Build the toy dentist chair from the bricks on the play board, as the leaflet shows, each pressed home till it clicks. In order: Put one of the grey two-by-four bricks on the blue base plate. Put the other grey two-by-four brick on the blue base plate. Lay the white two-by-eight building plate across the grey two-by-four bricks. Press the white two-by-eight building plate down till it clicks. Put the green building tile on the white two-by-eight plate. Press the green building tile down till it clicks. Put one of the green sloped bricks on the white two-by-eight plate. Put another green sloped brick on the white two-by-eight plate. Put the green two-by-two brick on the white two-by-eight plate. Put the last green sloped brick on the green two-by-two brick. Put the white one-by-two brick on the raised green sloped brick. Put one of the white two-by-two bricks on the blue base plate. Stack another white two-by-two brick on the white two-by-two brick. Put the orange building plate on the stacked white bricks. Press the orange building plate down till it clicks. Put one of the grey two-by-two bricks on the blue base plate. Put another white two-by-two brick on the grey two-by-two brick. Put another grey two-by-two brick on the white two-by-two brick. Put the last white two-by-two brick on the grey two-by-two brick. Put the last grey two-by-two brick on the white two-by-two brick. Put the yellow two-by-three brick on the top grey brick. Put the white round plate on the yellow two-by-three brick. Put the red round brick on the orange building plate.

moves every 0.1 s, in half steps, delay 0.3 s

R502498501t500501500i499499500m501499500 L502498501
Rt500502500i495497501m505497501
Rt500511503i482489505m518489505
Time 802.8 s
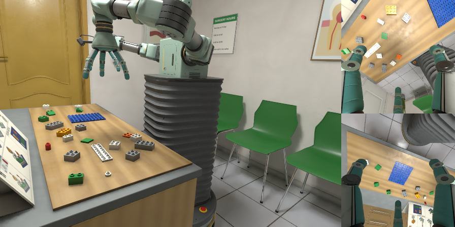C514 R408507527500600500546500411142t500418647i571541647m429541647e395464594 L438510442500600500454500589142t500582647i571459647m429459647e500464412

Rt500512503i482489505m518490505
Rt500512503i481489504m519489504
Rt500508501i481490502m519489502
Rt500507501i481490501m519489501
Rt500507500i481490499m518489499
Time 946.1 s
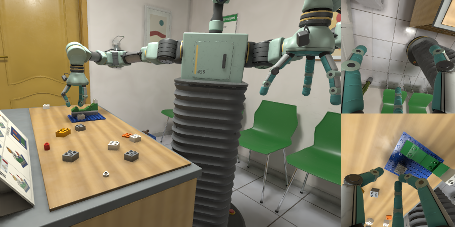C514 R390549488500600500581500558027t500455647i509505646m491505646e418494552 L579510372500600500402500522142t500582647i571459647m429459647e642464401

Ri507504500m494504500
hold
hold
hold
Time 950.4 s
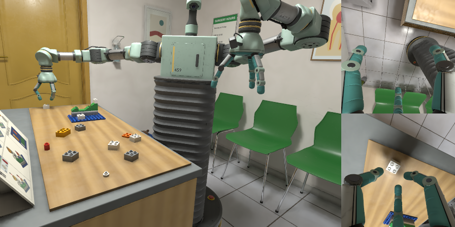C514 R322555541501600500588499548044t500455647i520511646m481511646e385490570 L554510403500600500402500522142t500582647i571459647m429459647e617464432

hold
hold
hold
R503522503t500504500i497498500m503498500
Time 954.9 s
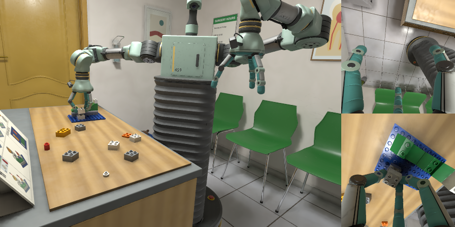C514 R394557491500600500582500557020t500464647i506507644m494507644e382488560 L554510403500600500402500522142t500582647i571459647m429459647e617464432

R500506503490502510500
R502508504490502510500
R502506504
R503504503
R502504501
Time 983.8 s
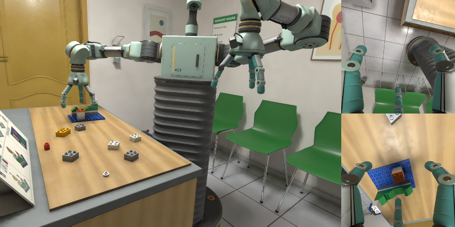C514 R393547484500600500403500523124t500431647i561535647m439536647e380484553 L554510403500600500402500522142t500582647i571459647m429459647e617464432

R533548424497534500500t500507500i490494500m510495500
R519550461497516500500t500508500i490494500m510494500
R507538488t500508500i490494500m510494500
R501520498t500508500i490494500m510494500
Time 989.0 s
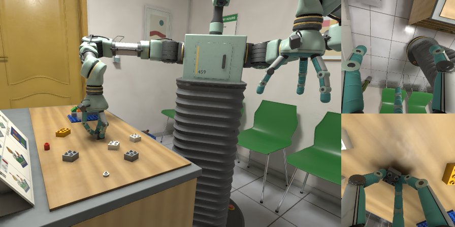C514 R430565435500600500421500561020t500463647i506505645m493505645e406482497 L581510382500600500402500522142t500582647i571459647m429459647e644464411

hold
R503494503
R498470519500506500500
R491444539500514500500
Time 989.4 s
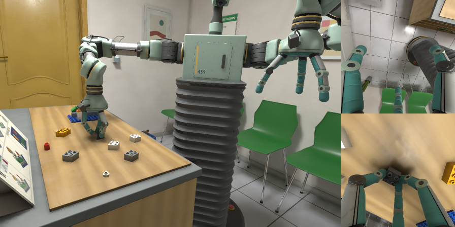C514 R429565435500600500421500561020t500463647i506506645m493505645e406482498 L580510382500600500402500522142t500582647i571459647m429459647e644463411

R481442574500538500500
R471462605500564500500
R468484618500584500500
R469494614500592500500
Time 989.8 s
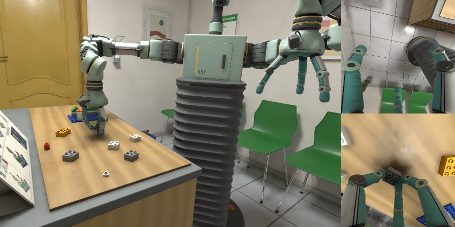C514 R429559439500600500424500565020t500463647i506506646m493505646e406481501 L580510382500600500402500522142t500582647i571459647m429459647e644463411

R472498604502594501500t500515496i494491495m506489494
R475498598503594500500
R475496594502594501500
R477496595500594500500e529520601
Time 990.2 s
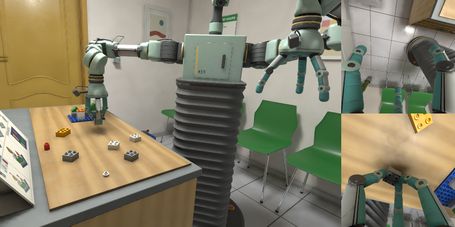C514 R423556458500600499463501593020t500463647i506506646m493505646e405482523 L580510383500600500402500522142t500582647i571459647m429459647e644463411

R476496596500594500500e534524597
R475498598500594500500e540526600
R474498602502592501500e547528598
R472498604502588501500
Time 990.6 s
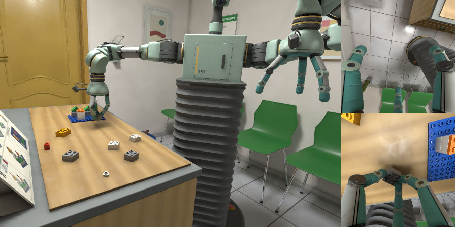C514 R418556474500600500519501598020t500463647i506505646m493505645e409485541 L580510382500600500402500522142t500582647i571459647m429459647e644464411

R476498596502574501500i495491496m505490495
R480500582500556500500
R485504560500534500500
R490506541500520500500
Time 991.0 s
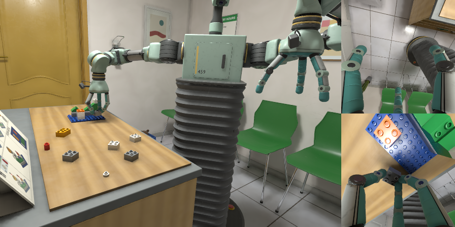C514 R414556492500600500567500574020t500463647i506505646m493505645e418490560 L580510382500600500402500522142t500582647i571459647m429459647e644463411

R494510523
R498514512
R502514504502500501500
R503512503
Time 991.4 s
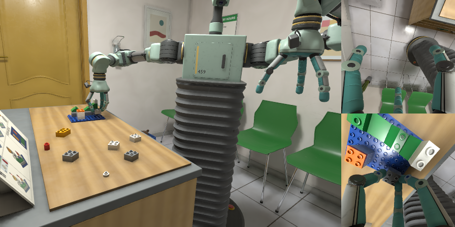C514 R411558502500600500582500558020t500463647i507505646m493505645e425492570 L580510382500600500402500522142t500582647i571459647m429459647e644463411

R503506500m504489495
hold
R502500501
hold
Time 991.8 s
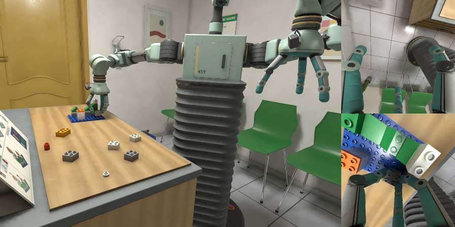C514 R411560503500600501582500557020t500463647i507505646m493505645e425492571 L580510382500600500402500522142t500582647i571459647m429459647e644463411

hold
hold
R503498503497496503500e505510504
R502500504495494506500
R502502504
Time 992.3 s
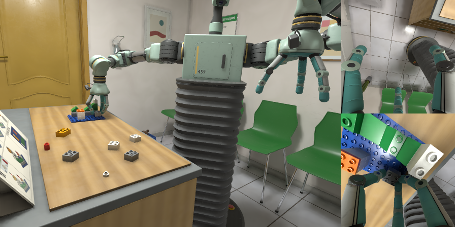C514 R410561503499600501582500557020t500463647i506505646m493505645e425492571 L580510382500600500402500522142t500582647i571459647m429459647e644463411

R502502504
R502504501
R502504501
R502504501
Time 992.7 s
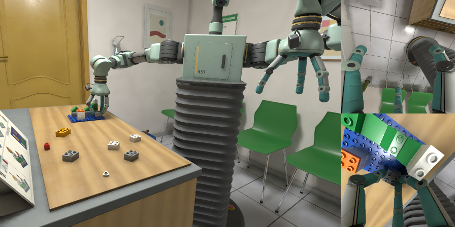C514 R410561503497600499581503559020t500463647i506505646m493505645e427494572 L580510382500600500402500522142t500582647i571459647m429459647e644464411

R502502501
hold
hold
hold
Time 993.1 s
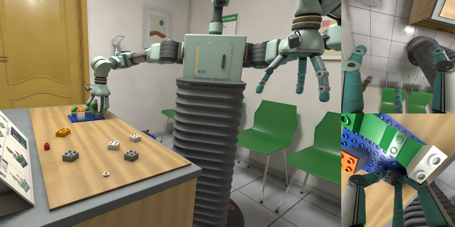C514 R410563503497600498580503559020t500463647i506505646m493505645e427494572 L580510382500600500402500522142t500582647i571459647m429459647e644464411

R502500501t500521493i492489493m508487492
R502502501t500529488i482483484m518481483
R502506501t500535484i476480477m524479476
R500508503
R502512504t500533486m524478476
R501516506
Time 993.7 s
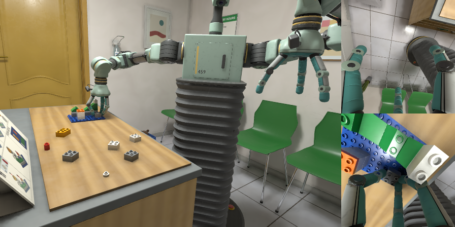C514 R410563503497600498580504559019t500463646i505505645m493505645e427494573 L581510382500600500402500522142t500582647i571459647m429459647e644464411

R501520506
R501522506
Rt500531488i472482474m528482474
R501518506
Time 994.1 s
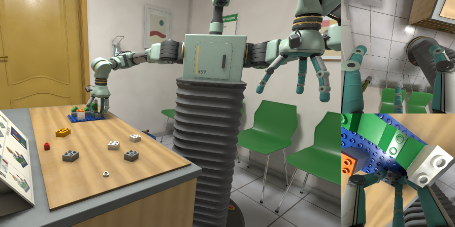C514 R410564503496600498580504559018t500464646i505505645m494505645e427494573 L581510382500600500402500522142t500582647i571459647m429459647e644464411

R500508503
R503496503
R503494503i473481474
R503496503
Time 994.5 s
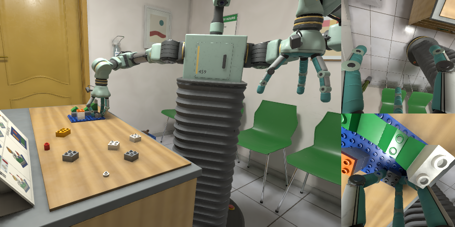C514 R410564503495600497580505559018t500464646i504505644m495505644e427495573 L581510382500600500402500522142t500582647i571459647m429459647e644464411

hold
hold
Rt500511497i488490491m512491491
Rt500485500i510503501m490503502
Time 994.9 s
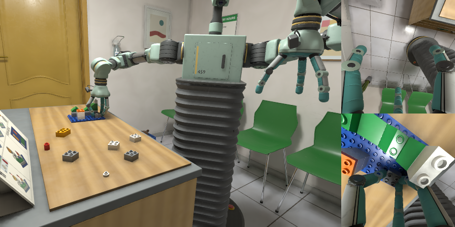C514 R410564503497600498580504559018t500464646i504506645m495505644e427494572 L580510382500600500402500522142t500582647i571459647m429459647e643464411

Rt500480499
Rt500479499i510503501m490504502
Rt500494500i511505502m490505502
Rt500507500m490506501
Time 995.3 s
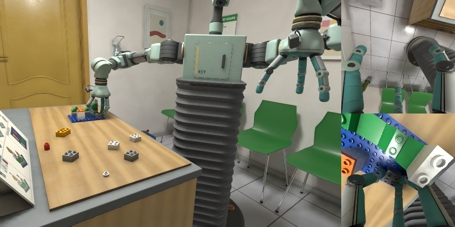C514 R411564503497600498580504559024t500458646i507506645m492506645e427494573 L581510382500600500402500522142t500582647i571459647m429459647e644463411

Rt500511501i505503501m490506501
Rt500509500
Ri503502501m497502501
Rt500502500m499500501
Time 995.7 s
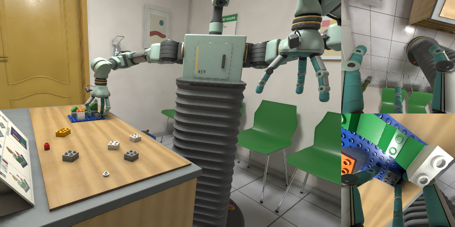C514 R410564503497600498580503559047t500449646i518510646m481511647e427494572 L580510382500600500402500522142t500582647i571459647m429459647e644464411

Rm502498501
Rm504497501
Rm506496501
R501494498i499500499m506496500
R506466487
R516436464500498500500i498499499m499501499e476486473
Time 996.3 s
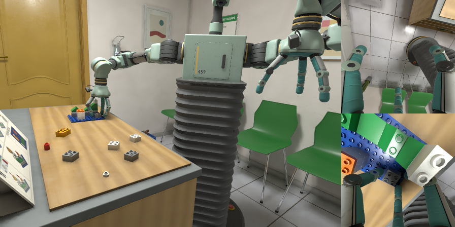C514 R411564503497600498580503559046t500456646i521512647m479512647e427494572 L581510382500600500402500522142t500582647i571459647m429459647e644464411

R539434423500496500500i499499500m497502499e451488434
R561456387501494498500t500499501m496503500
R577480364501492498500m497502500
R586492359501490498500
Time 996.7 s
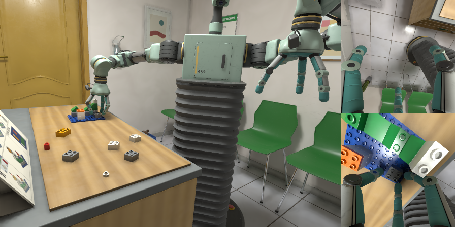C514 R411559501497600498580504559041t500456646i520512646m484509647e425492571 L580510383500600500402500522142t500582647i571459647m429459647e644463411

R595496364501488498500
R604496368500488497500
R612496375500488497500
R620496381500488497500
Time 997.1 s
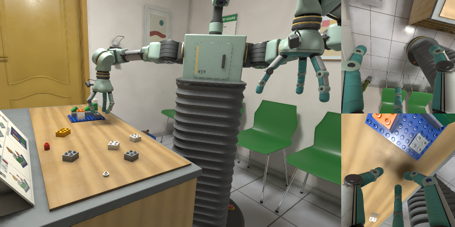C514 R422554480497600499578503563044t500455647i519511646m481511647e412489549 L580510382500600500402500522142t500582647i571459647m429459647e644464411

R625498388500488497500e510450291
R630498394500488497500
R629498404500490497500
R624502418500492497500
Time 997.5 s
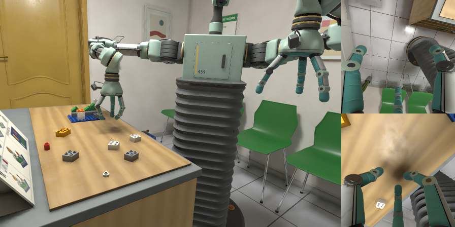C514 R441554457498600500573501569044t500455647i519511646m480511647e405480515 L580510382500600500402500522142t500582647i571459647m429459647e644463411

R598512440500494497500
R570520462498496499500
R536522481
R515516494
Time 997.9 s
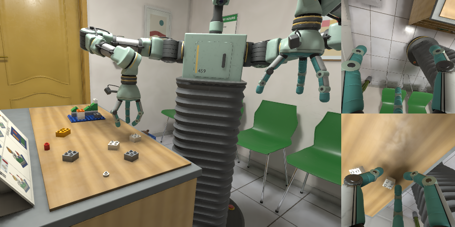C514 R463554439499600501568500573044t500455647i519511646m480511647e411475482 L581510382500600500402500522142t500582647i571459647m429459647e644463411

R503508500
hold
hold
hold
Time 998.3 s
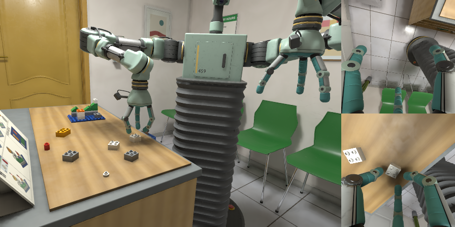C514 R472558434500600500567500574044t500455647i519511646m480511647e416477471 L581510382500600500402500522142t500582647i571459647m429459647e644463411

hold
hold
R500498503
R499498504
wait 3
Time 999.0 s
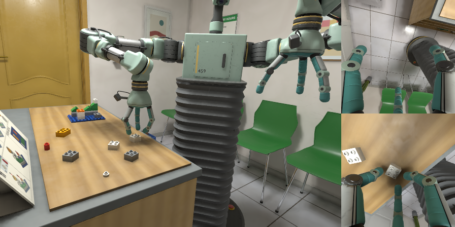C514 R472559434500600500567500574044t500455647i519511646m480511647e416478471 L581510382500600500402500522142t500582647i571459647m429459647e644463411

R500524503t500505500i497498500m504498500
R499546504i496498500
R499548504t500506500i496498500m504497500
R500526503t500506500i496498500m505497500
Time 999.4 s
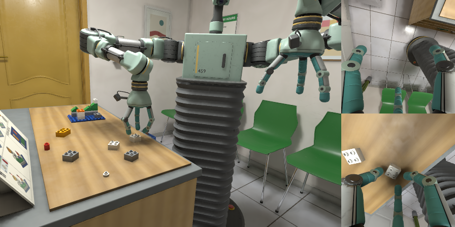C514 R471559434500600500567500574044t500455647i519511646m480511647e416478471 L581510382500600500402500522142t500582647i571459647m429459647e644463411

Rt500506500i496498500
Rt500506500i496498500m505497500
Rt500501500i496497500m501499500
R500498503i496497500
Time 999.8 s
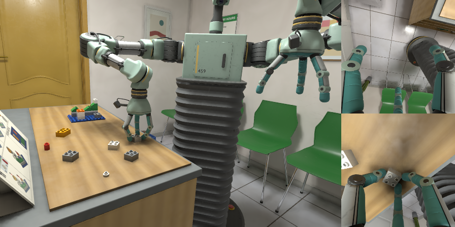C514 R471566434500600500567500574032t500462647i515509646m485508647e416482470 L581510382500600500402500522142t500582647i571459647m429459647e644463411

Rt500500499i495496500
Ri495496499
Ri494496499
Ri494495499
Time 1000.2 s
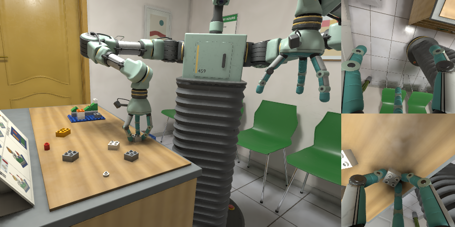C514 R471566434500600500567500574029t500462647i512508647m487508647e416482470 L581510382500600500402500522142t500582647i571459647m429459647e644463411

Rt500501500i494495499
R500490503t500505499i494495496m506497497
R495458503t500510498i490493492m511494494
R481426510t500514497i488491490m514492492
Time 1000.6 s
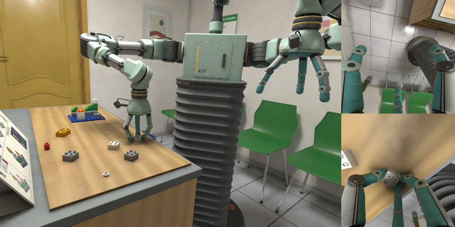C514 R471566434500600500567500574027t500461647i508506648m487507647e416482470 L581510382500600500402500522142t500582647i571459647m429459647e644463411

R445420533500502500500
R406438558500506500500t500513496
R378466581500510500500
R367484593501512498500
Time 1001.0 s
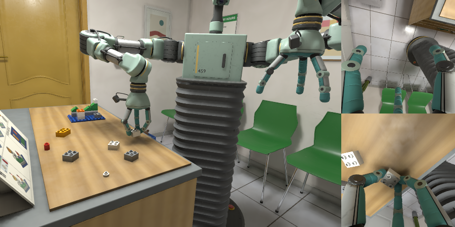C514 R469558435500600500567500574020t500462647i504506646m492505644e415479473 L581510382500600500402500522142t500582647i571459647m429459647e644463411

R370496603501512498500
R378498609502512501500
R387498617502514501500
R393498625502514501500
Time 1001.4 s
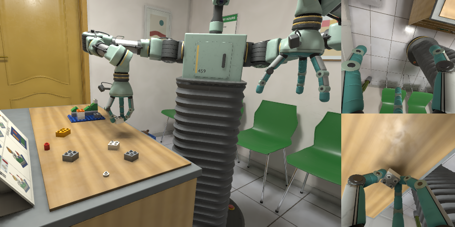C514 R449552448501600500571500570020t500463646i504506646m492505644e406476498 L581510383500600500402500522142t500582647i571459647m429459647e644463411

R401498631500514500500e542552676
R407498636502512501500e554550668
R420498636502512501500
R431498632502510501500
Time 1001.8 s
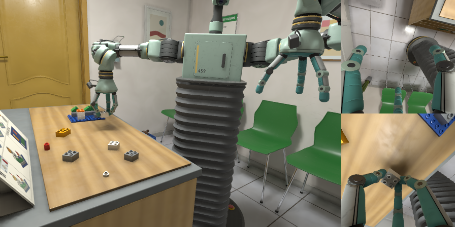C514 R429553469501600500577499564020t500463646i504506646m492505644e407483531 L580510382500600500402500522142t500582647i571459647m429459647e644463411

R450498612502508501500
R465500587e547500572
R478502559e533504548
R486506540
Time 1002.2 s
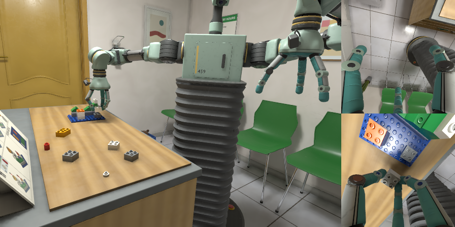C514 R415553492501600500581499559020t500463646i504506646m492505644e417490560 L580510383500600500402500522142t500582647i571459647m429459647e644463411

R494512521
R500516510
R502514504
R502510501
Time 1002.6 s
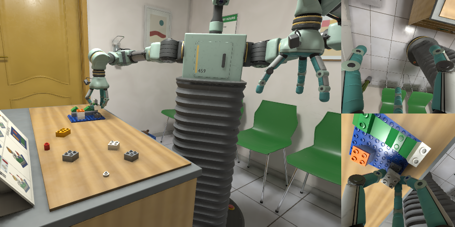C514 R411554502501600500582499558020t500463646i504506646m492505644e425491570 L581510382500600500402500522142t500582647i571459647m429459647e644463411

R502506501
hold
hold
R502498501500502500500
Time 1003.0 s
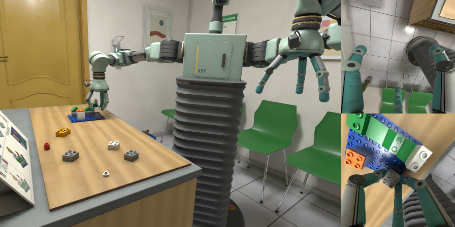C514 R410557503501600501582499558020t500463646i504506646m492505644e426491571 L580510382500600500402500522142t500582647i571459647m429459647e644463411

hold
hold
hold
hold
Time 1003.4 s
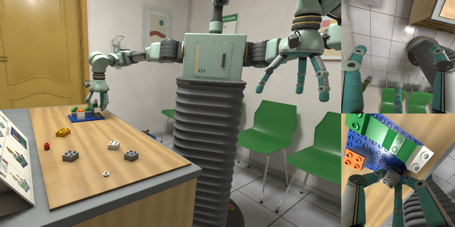C514 R410557503501600501582499557020t500463646i504506646m492505644e425491571 L580510382500600500402500522142t500582647i571459647m429459647e644463411

R504496501
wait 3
R501500506498486509500
R500502510497474516500
R500504510497476516500
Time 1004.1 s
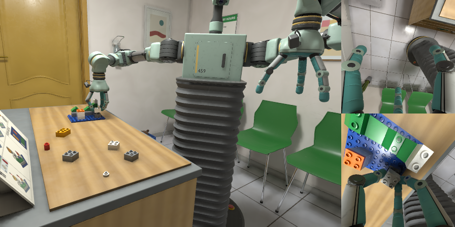C514 R411557503501600501582499557020t500463646i504506646m492505644e425492571 L580510382500600500402500522142t500582647i571459647m429459647e644463411

R501502506500486510500
R500502503
R502502501
R502502501
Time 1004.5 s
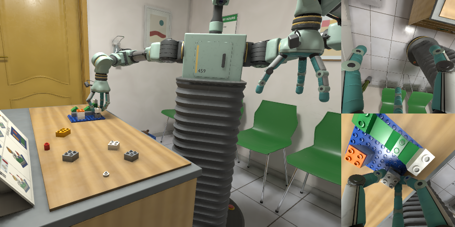C514 R410558504494600499575505566020t500463646i504506646m492505644e427491573 L580510382500600500402500522142t500582647i571459647m429459647e644463411

R502502501
R502502501
R502502501
hold
